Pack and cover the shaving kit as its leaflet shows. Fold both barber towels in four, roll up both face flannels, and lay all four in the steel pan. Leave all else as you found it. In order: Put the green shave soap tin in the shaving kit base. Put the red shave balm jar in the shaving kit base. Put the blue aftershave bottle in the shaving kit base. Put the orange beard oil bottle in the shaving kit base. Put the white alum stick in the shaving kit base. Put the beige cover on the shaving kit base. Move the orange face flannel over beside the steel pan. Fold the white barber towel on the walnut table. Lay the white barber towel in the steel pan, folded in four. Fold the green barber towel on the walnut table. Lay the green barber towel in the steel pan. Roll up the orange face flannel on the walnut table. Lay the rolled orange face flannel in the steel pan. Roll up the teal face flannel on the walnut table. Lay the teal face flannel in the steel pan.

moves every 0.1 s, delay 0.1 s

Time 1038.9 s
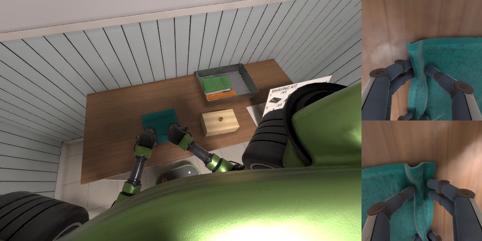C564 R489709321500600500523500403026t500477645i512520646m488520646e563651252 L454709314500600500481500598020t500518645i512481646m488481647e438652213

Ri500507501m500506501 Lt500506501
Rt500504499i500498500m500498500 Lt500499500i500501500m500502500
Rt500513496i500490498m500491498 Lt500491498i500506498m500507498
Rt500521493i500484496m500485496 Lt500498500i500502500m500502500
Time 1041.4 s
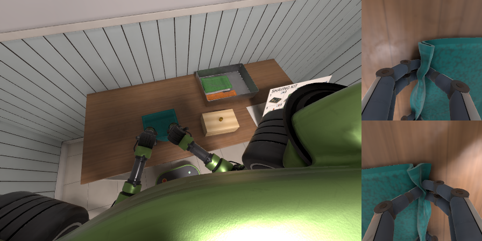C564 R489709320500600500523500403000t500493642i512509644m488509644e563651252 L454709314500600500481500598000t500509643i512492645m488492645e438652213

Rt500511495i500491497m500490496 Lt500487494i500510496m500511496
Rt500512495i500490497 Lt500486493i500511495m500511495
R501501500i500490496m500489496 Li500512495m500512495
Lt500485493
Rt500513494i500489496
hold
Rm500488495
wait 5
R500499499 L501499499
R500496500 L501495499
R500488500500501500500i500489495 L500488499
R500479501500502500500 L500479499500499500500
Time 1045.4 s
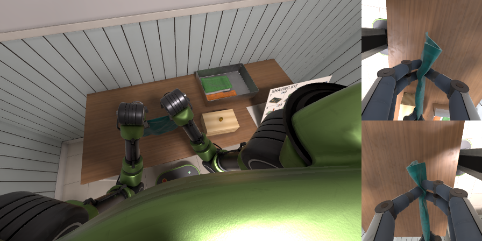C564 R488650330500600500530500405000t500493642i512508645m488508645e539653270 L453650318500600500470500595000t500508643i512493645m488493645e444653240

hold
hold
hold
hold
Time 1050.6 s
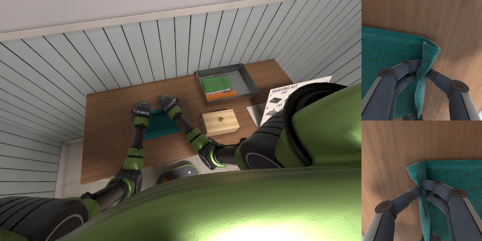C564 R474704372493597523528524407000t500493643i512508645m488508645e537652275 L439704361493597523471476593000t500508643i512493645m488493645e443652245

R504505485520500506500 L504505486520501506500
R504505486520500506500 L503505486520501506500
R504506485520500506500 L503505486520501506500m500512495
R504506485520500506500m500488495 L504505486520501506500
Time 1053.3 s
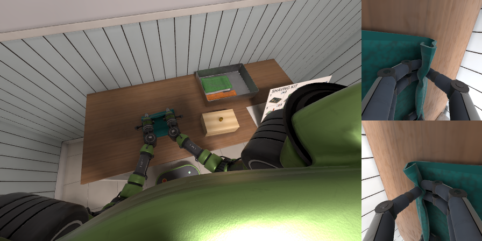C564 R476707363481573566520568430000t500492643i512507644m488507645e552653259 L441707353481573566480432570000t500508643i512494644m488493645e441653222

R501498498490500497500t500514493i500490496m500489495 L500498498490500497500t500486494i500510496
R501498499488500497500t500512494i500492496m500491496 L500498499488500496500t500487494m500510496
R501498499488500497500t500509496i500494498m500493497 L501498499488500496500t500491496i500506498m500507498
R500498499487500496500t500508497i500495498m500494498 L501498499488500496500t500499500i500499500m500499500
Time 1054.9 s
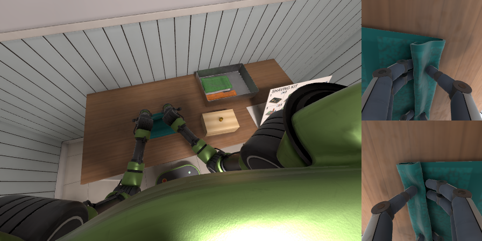C564 R477707361493596525526526407015t500483646i512515646m488515646e544653266 L442707350493596525473474593014t500516646i512485647m488485647e443653234

hold
hold
hold
R500499499499500500500 L501500499498500500500t500502500i500498500m500498500
R501499499i500501500m500501500 L501500498496500499500t500504500i500496500m500496500
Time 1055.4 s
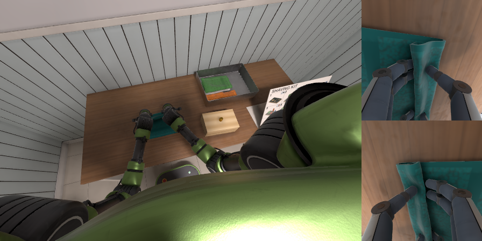C564 R477707361493597525526526407015t500483646i512515646m488515646e544653267 L442707350493597525473474593014t500516646i512485647m488485647e443653234

R501499499498500500500 L501500497495500499500
R501499499498500499500t500499499 L501499497494500498500t500503500i500497500m500497500
R501499499497500499500i500501500m500501500 L501499497494500498500t500503500i500497500m500497500
Rt500498500i500501500m500501500 L501499497495500498500t500503500i500497500m500497500
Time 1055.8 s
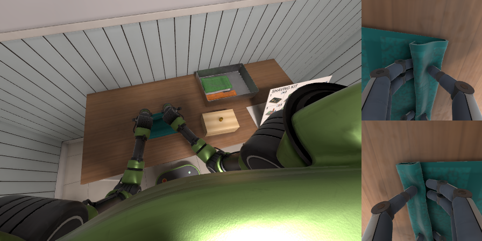C564 R477707361493597523527524407016t500483646i512516646m488516646e544653267 L442707350494598520473479594021t500520646i512482647m488481647e443653236

R501498498501500500500m500501500 L501498497499500500500
R501497498505500501500i500501500m500501500 L501497497504500502500t500502500i500498500m500498500
R501496497508500502500m500501500 L501495497508500503500
R500495497509500503500t500499500i500501500m500501500 L501495497511500503500t500502500i500498500m500498500
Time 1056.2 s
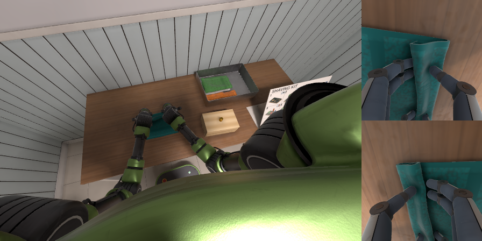C564 R478706360493597524527525407019t500481646i512517646m488517647e544653266 L443706349494598519473480594027t500523646i512479647m488478647e443653235

R500494497510500503500i500501500m500501500 L501495497511500503500
R500494498509500503500t500497500i500503500m500503500 L500495498511500503500t500502500i500497500m500497500
R500496500505500502500i500503500 L500496500507500502500m500498500
R499497502501500500500t500496500i500504500m500504500 L499497502502500501500t500503500i500497500m500497500
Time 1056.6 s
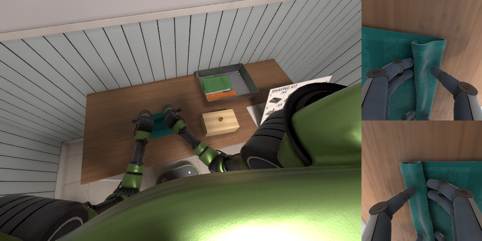C564 R477705360491594533526534410021t500480646i512518646m488518647e547653264 L443705349491595529473470592031t500524646i512477647m488477647e442653231

R499498503497500499500t500497500i500504500m500504500 L499498504498500499500
R499499504496500499500t500496500i500504500m500504500 L499498505496500499500t500503500i500497500m500497500
R499499504495500499500t500496500i500504500m500504500 L499498505496500499500
R499498504495500499500i500504500m500504500 L498498505496500499500t500503500i500497500m500497500
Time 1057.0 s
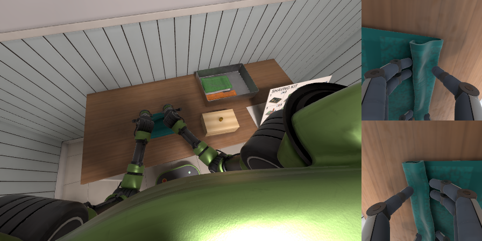C564 R477704361491594531526533409030t500476646i512523646m488523647e545653265 L442704350492595529473470592037t500528646i512474647m488473647e442653233

R499498503495499498500t500496500i500504500m500504500 L498498504496500499500i500497500
R499498503494500498500i500504500m500504500 L498499504496500499500t500503500i500497500m500497500
R498498504494500498500t500495500i500504500m500504500 L499498504496500498500t500503500i500497500m500497500
R498498504494500498500 L499498505496500498500t500503500i500497500m500497500
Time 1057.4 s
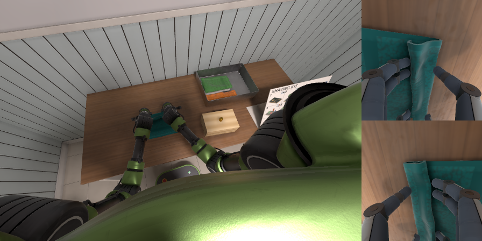C564 R477704362492596527527528408038t500472646i512527647m488527647e544653267 L442704352492597525473474593042t500530646i512471647m488471647e443653235

R499499504495500498500t500495500i500504500m500504500 L499498505495500498500t500503500i500497500m500497500
R499499503495500499500 L498499505495500499500
R500499502i500503500m500503500
hold
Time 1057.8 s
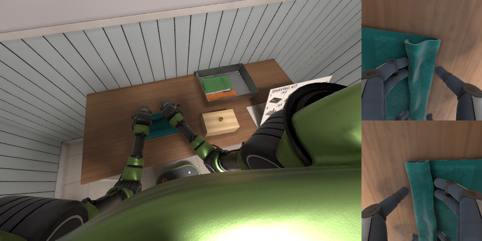C564 R476704364494598520527521406048t500467646i512531647m488532647e541653271 L441704353494598520473480594049t500534646i512468647m488468647e443653240

hold
hold
hold
R501500500 L498499498t500502500i500498500m500498500
R503500500499500500500t500499500i500501500m500501500 L495500497499500499500t500503500i500497500m500497500
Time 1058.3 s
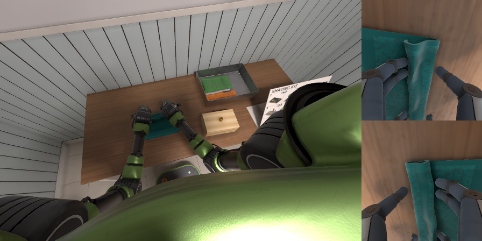C564 R476704364494598519527520406049t500466646i512533647m488533647e540653271 L441704354494598519473481594049t500534646i512467647m488467647e443653240

R505500500 L493500495498500499500
R505500500499500499500 L492501495t500503500i500497500m500497500
R506501500499500499500i500501500m500501500 L492501494498500500500
R505501500498500499500 L492501494498500500500i500499500
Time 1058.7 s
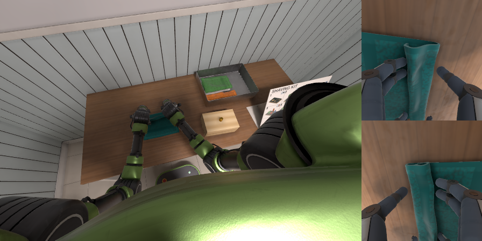C564 R477704364494598518527519406051t500465646i512533646m488533647e541653271 L439704353495598517473482594055t500536646i512465647m488465647e443653240

R504503500495500499500 L494502496495500499500
R502504501492500498500t500501500i500499500m500499500 L497504498492500498500t500499500m500501500
R501505501490500497500 L499505500490500497500
R501506500489500497500 L500505500490500497500i500501500
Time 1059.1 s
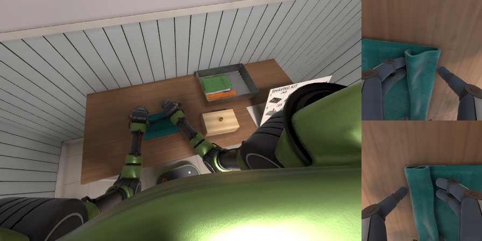C564 R478705365496599513527513405051t500466646i512533646m488534647e539652274 L437705352496599511472488595057t500537646i512464647m488464647e442652243

R501504497492500497500 L501504496
R503502493t500501500 L502501493496500499500t500499500
R503499490m500499500 L503501489
R504498488 L504499488m500501500
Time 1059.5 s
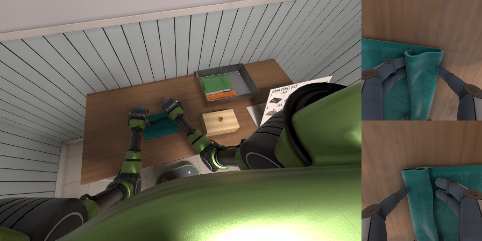C565 R479707363499600504527504404049t500466646i512533646m488533647e538652275 L438707350499600504472496596055t500537646i512464647m488464647e442652244

R504499488 L504499488i500501500
R503500489t500501500 L504499489t500499500
R503500489i500499500 L503500489
R503500489 L503500489
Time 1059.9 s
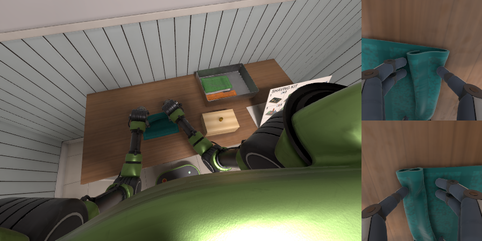C564 R480707360499600504527504404049t500467646i512533646m488532647e539652273 L438706348499600504472496596054t500536646i512465647m488465647e442652242

R504500489 L504500489t500499500i500501500m500501500
R504499489 L504499489
R504499489 L504500489t500495499i500504499m500504499
R503499489i500499500m500499500 L504499489t500499500i500501500m500501500
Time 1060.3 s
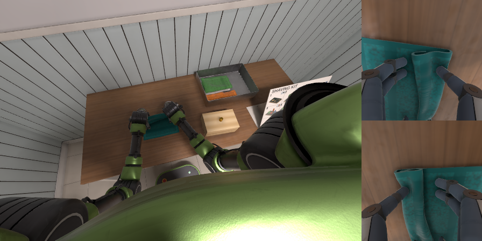C564 R481707357499600504527504404048t500467646i512532647m488532647e541653271 L439707344499600504472496596053t500535646i512465647m488465647e442653239

R503500488 L503499490t500499500i500501500m500501500
R504500488 L503499490i500501500m500501500
R504500489 L503500489i500501500m500501500
R504499489 L503500490
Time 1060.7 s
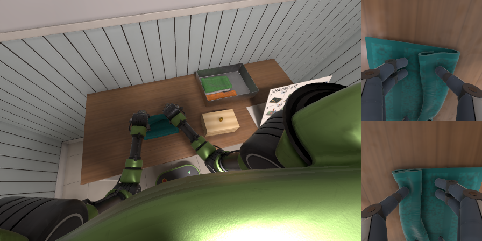C564 R482707353499600504528504404047t500467646i512532647m488532647e543653268 L440707341499600504472496596049t500534646i512467647m488467647e442653235

L502499492
hold
hold
R500500499 L501500499
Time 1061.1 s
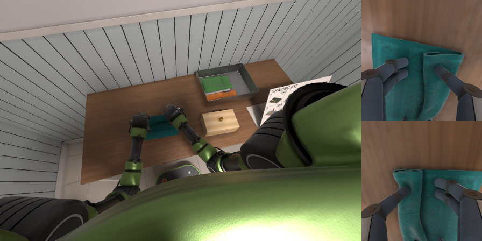C564 R483707352499600504527504404047t500467646i512531647m488532647e544653267 L441707339499600504472496596049t500534646i512468646m488468647e442653234

hold
hold
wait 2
L500497500508500502500t500501500i500499500m500499500
L499496501515500504500t500502500i500498500m500498500
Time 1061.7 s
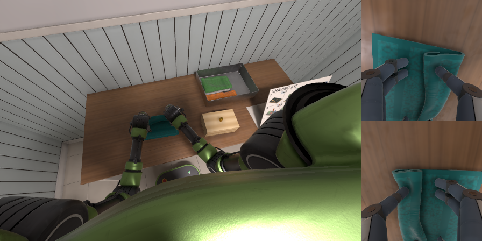C564 R483707351499600504527504404047t500467646i512531647m488532647e544653267 L441707339499600504472496596049t500534646i512468646m488468647e442653234

L499495502521500506500
L499494503523500507500t500502500i500498500m500498500
L499495504521500506500
L498496506518501505500t500502500i500498500m500498500
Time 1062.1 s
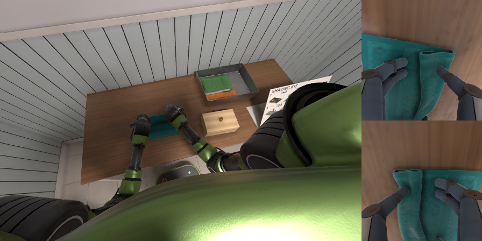C564 R483707351499600504527504404047t500467646i512531647m488532647e544653267 L440705340492597524473475593053t500536646i512466646m488466647e442653226

L498498508515501504500
L498499508513501504500
L498499508
L498499508505500501500
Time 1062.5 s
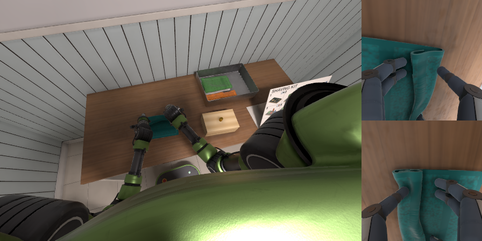C564 R483707351499600504527504404047t500467646i512531647m488532647e544653267 L439704344488591541475458587055t500537646i512465646m488465647e441653220

L497499509
L497499509
L497499509
L497499509
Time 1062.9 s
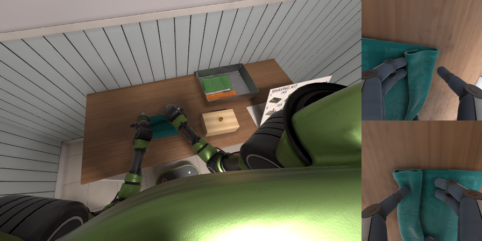C564 R483707352499600504527504404047t500467646i512531647m488532647e544653267 L438704347488590542475456586056t500537646i512465646m488465647e441653222

L497499509
L498499509
L498499509
L497500508
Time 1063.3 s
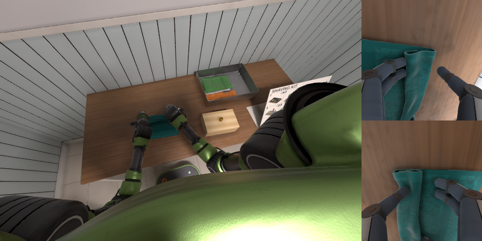C564 R483707351499600504527504404047t500467646i512531647m488532647e544653267 L438704349488590542475456586056t500537646i512465646m488465647e442653225

L498500506
hold
hold
hold
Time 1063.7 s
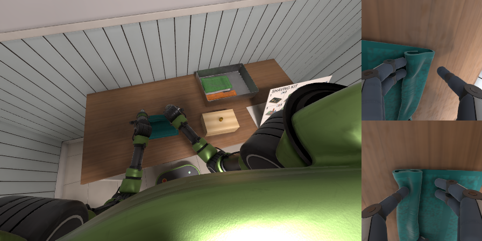C564 R483707351499600504527504404047t500467646i512531647m488532647e544653267 L437704351488590542475456586056t500537646i512465646m488464647e442653227

L500499499
hold
R500499499501500501500 Lt500501500i500499500m500499500
R500497498504500502500 L501499499499500500500
R501495498508500503500 L501498498497501499500t500502500i500497500m500497500
R501494497511500503500 L502498498496501499500i500498500m500498500
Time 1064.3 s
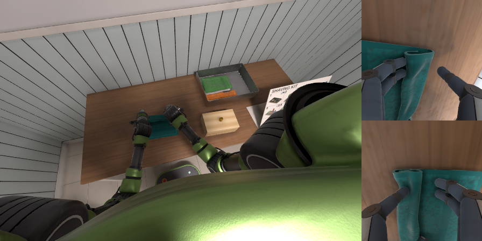C564 R483707351498600505527505404047t500467646i512531647m488532647e545653266 L437704351488590542475456586056t500537646i512464646m488464647e442653227

R501493497513501504500 L501497498496501499500t500503500i500497500m500497500
R501493497514501504500 L501498498495500499500
R501493498513501504500 L501498499495500499500t500501500i500499500m500499500
R500494501508501502500 L501497501492501498500t500499500
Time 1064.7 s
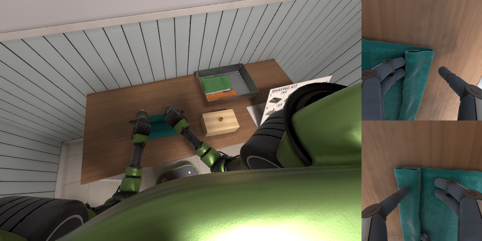C564 R483705351495598518526518405047t500467646i512531647m488531647e549653261 L437704351489592538475460588061t500540646i512462646m488462647e442653228

R498495506501502500500t500499500i500501500m500501500 L500496503490502497500t500499500
R497495509496502499500 L500494505488503497500t500496499i500503500m500503500
R497495510494503499500 L500495505486504496500t500497500
R497495510493503498500t500499500i500501500m500501500 L500494505486504496500t500497500
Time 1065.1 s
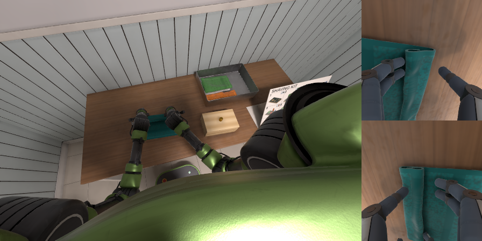C564 R482703353494597522524523406048t500467646i512532647m488532647e549653261 L437703352492595529476470592060t500539646i512462646m488462647e442653233

R497496510493503498500t500498500i500502500m500502500 L500495505486504496500t500500501i500501500m500501500
R497497510491504498500 L501496504486504497500t500501500
R497499509489504498500t500497500i500503500m500503500 L500498504486504497500
R497500509487505498500 L501500504486505498500
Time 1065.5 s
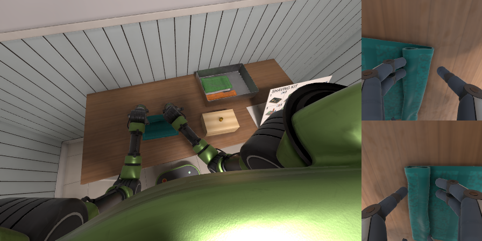C564 R481702356496599515522515404050t500466646i512533646m488533647e545653266 L438702353497599515479485597056t500537646i512464646m488464647e442653241

R497501509486505497500t500497500i500503500m500503500 L501501503486505498500t500501500i500499500m500499500
R497501510485505497500 L501501503487505498500
R498500509486505497500i500502500m500502500 L502501503487504498500
R498499506490504498500 L502500502491503498500
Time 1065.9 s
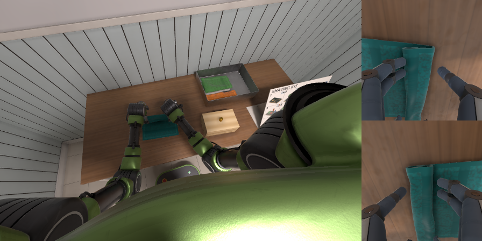C564 R480703359500600498516498401056t500463646i512536646m488536647e537652276 L438703354500600498484502599058t500538646i512463646m488463647e442650252

R499499503
hold
hold
hold
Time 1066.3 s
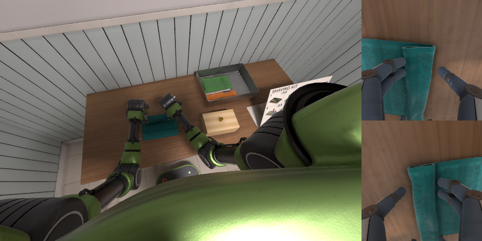C564 R480703360501600492513492401057t500462646i512537646m488537647e535651279 L438703354501600492486508599058t500538646i512463646m488463647e442650254

hold
hold
hold
L500499500
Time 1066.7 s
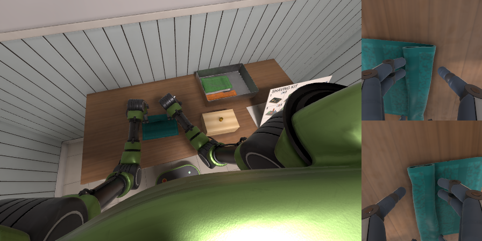C564 R480703360501600491513491401057t500462646i512537646m488537647e535651279 L438703354501600492486508599058t500538646i512463646m488463647e442650255

hold
hold
R500502500495499499500 L499502499495499499500t500501500i500499500m500499500
R500504501490499499500t500501500i500499500m500499500 L499504499491497498500t500502500i500498500m500498500
R500506502487498498500 L499506500487495497500
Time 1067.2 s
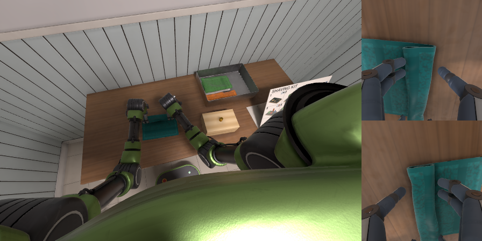C564 R480703360502599487513487402057t500462646i512537646m488537647e533650281 L438703355502599488485512598059t500539646i512463646m488463647e441649258

R499507502485498498500 L499507500486494497500t500502500i500498500m500498500
R499507502485498498500 L500507500486494497500
R500507501485498498500t500502500i500497500m500497500 L500506499486494498500t500499500i500501500m500501500
Rt500504499 L501505499t500495500i500504500m500504500
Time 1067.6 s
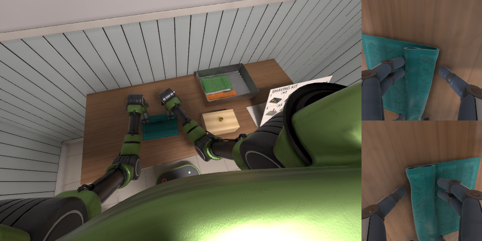C564 R480706360504596472515471405055t500463646i512536646m488536647e530648288 L438706354506596473480527594062t500540646i512461646m488461647e441646265

R500503499t500504500i500497500m500497500 L501503498t500497500i500503500m500503500
R501502498499499500500 L501502498499499500500t500497500
R501501498501500500500t500506499i500495499m500495499 L501501497501499500500t500494499i500505500m500505500
R501501498502500500500t500501500i500499500m500499500 L500501497502500500500t500491498i500507499m500507499
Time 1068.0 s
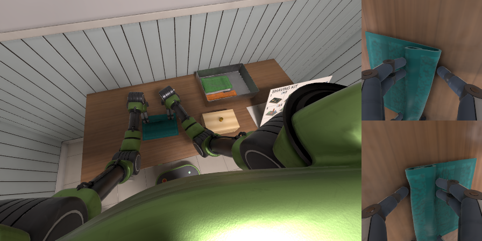C564 R480707360505594467516467407049t500467646i512533647m488533647e528647290 L438706354507595469478531592056t500537646i512464646m488464647e441645268

R500501498502500500500t500504500i500497500m500497500 L500501498502500501500t500494499i500506499m500506499
R500500499502500500500t500506499i500495500m500495500 L500501498502500501500t500492499i500507499m500508499
R500501499502500501500t500503500i500497500m500497500 L501501498502500501500t500493499i500507499m500507499
R500501498502500501500t500503500i500496500m500495500 L501501498502500500500i500506500
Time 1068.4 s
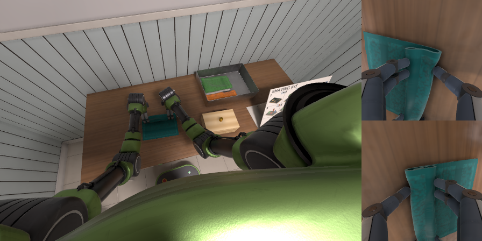C564 R480707360505595469516469406039t500472645i512529646m488529646e529647289 L438707353507596471478530593039t500528644i512471645m488472646e441645267

R501501498502500501500i500499500m500499500 L501500498502500500500t500494500i500506500m500505500
R501500498502500500500t500505499i500496499m500496499 L501500498502500500500t500495500i500505500m500505500
R501500498502500500500t500509498i500494499m500494499 L500501498502500500500t500495500i500505500m500505500
R500501498502500500500i500494499 L500501498502500501500t500495499i500505499m500505499
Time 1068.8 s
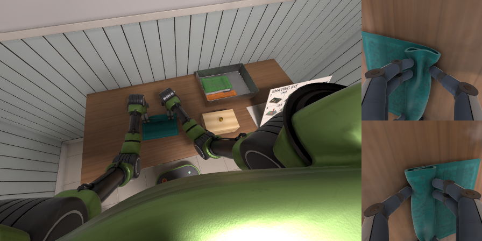C564 R480708360504596471516471406033t500475645i512526646m488526646e530648288 L438707353506596473478528593026t500521644i512478645m488478645e441646265

R500501498502500500500t500507498i500495499m500495499 L500501498502500501500t500496499i500505499m500505499
R500501498502500500500t500505499i500495499m500495499 L501501498502500501500t500496500i500504500
R500500498502500501500i500496500 L501501498502500500500t500497500i500503500m500504500
R500500498502500501500t500503500i500496500m500496500 L501501498502500500500t500497500i500503500
